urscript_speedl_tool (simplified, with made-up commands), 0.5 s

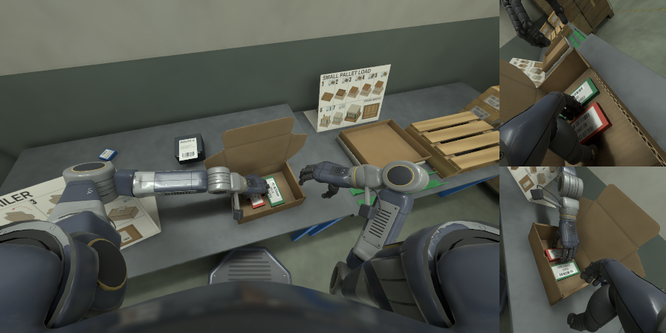R 212 507 238, -9 99 6, -82 -11 57, 66, tips 15 6 124, 22 87 125, 4 87 125, -13 88 122, -27 90 109. L 18 629 262, -3 99 10, -95 0 -30, 61, tips 15 -9 124, 21 -84 125, 4 -85 125, -12 -85 122, -28 -87 109. Base. Head 0 57. Camera 648, 0 84 54, 100 0 0

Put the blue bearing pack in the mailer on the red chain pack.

right: speedl(in_tool([0.000, 0.000, 0.000, 0.00, 0.00, 0.00]), a=5)
right: rq_move(80)
right: set_thumb([0.000, 0.000, 0.000])
right: set_index([0.000, 0.000, 0.000])
right: set_middle([0.000, 0.000, 0.000])
right: set_ring([0.000, 0.000, 0.000])
right: set_little([0.000, 0.000, 0.000])
left: speedl(in_tool([-0.012, 0.001, -0.102, 0.00, 0.00, 0.00]), a=5)
left: rq_move(90)
left: set_thumb([0.000, 0.000, 0.000])
left: set_index([0.000, -0.002, 0.000])
left: set_middle([0.000, -0.003, 0.000])
left: set_ring([0.000, 0.000, 0.000])
left: set_little([0.002, -0.004, 0.000])
set_base([0.000, 0.000, 0.000])
set_head([0.00, 0.00])
